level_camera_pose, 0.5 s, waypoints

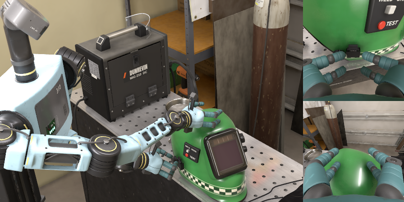R 140 915 1428, 65 30 69, 72 2 -69, 64, tips 19 -40 131, 19 40 131, -19 40 131, -19 -40 131. L 9 1102 1379, 80 47 37, 42 0 -91, 29, tips 18 23 108, 19 -22 108, -19 -23 109, -19 23 108. Camera 1181, -4 51 86, 100 7 0
R535729607565530569572502431064t500500500i500500500m500500500r500500500 L502776595580547537542500409029t500500500i500500500m500500500r500500500

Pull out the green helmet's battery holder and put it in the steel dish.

R535730607565531569572502431064m500495499r500499500 L504776596580547537542500409032t500501500i500498500m500499500r500501500
